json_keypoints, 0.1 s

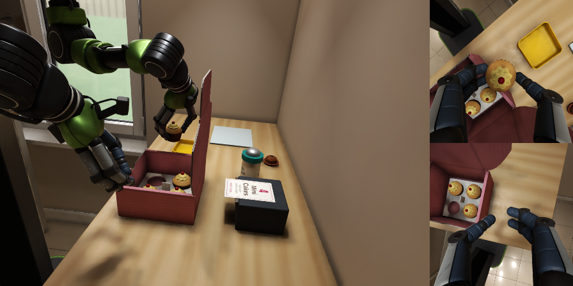R 443 -100 163, 42 22 -88, 41 -91 -3, 20, tips 0 -19 145, 12 18 147, -12 18 147. L 429 187 139, -24 18 -95, 59 81 1, 44, tips 0 31 145, 12 -30 146, -12 -30 146. Base. Camera 672 -443 418, -17 89 -42, 97 22 8
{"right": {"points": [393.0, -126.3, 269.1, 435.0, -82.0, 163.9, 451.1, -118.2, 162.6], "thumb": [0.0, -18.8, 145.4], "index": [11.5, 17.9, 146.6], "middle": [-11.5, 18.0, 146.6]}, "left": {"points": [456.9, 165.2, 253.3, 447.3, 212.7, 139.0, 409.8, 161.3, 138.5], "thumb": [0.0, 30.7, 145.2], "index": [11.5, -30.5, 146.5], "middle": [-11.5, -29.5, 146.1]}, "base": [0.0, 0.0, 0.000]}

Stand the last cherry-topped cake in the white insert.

{"right": {"points": [392.9, -126.2, 269.1, 435.0, -82.0, 163.9, 451.0, -118.0, 162.6], "index": [11.5, 18.0, 146.5], "middle": [-11.5, 17.4, 146.5]}, "left": {"points": [448.7, 101.8, 249.2, 434.2, 142.6, 134.6, 405.4, 102.9, 134.6], "thumb": [0.0, 28.9, 144.9], "index": [11.5, -28.1, 146.1], "middle": [-11.5, -28.1, 145.8]}, "base": [0.1, -0.1, 0.000]}
